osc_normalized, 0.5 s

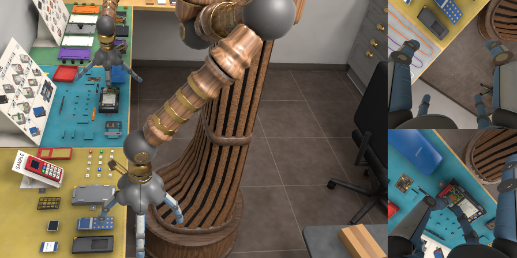R 415 -186 902, 0 0 -100, 0 100 0, 11, tips 0 -15 179, 143 0 161, 0 15 178, -146 0 157. L 262 687 1020, 0 0 -100, 0 -100 0, 195, tips 0 110 179, 110 0 179, 0 -110 179, -110 0 179. Base. Camera 255 1367 1937, -13 -76 -64, -99 9 9

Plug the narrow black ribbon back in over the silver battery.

[0.085, -0.067, 0.006, 0.000, 0.000, 0.000, 0.71, 0.000, -0.075, 0.002, 0.000, 0.000, 0.000, 0.000, 0.069, 0.004, 0.000, 0.000, 0.000, 0.000, 0.000, 0.000, 0.000, 0.000, 0.000, -1.00, 0.000, 0.000, 0.000, 0.000, 0.000, 0.000, 0.000, 0.000, 0.000, 0.000, 0.000, 0.000, 0.000, 0.000, 0.000]
